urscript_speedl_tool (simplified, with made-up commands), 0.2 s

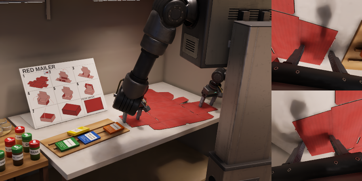R 449 724 1820, -19 95 25, -87 -5 -49, 72. L 12 725 1572, -14 95 29, -87 3 -49, 69. Base. Camera 741, 2 34 94, 100 -5 0

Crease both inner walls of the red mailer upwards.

right: speedl(in_tool([-0.008, 0.023, -0.016, 0.00, 0.00, 0.04]), a=5)
right: rq_move(93)
left: speedl(in_tool([0.000, 0.000, 0.000, 0.00, 0.00, 0.00]), a=5)
left: rq_move(93)
set_base([-0.001, 0.000, 0.00])
